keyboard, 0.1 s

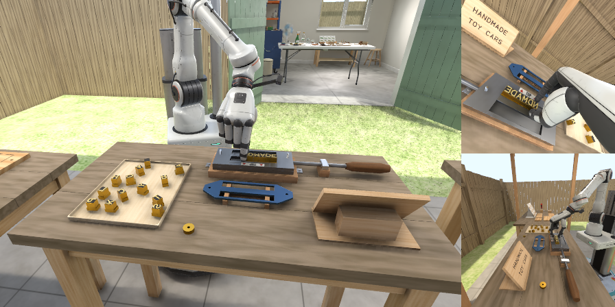R 40 375 704, -1 100 -6, -17 -6 -98, 11, tips 22 44 177, 22 89 178, 10 64 89, -14 61 80, -31 59 72. Base. Camera 1294, 0 47 88, 100 1 0

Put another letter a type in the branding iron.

> r3
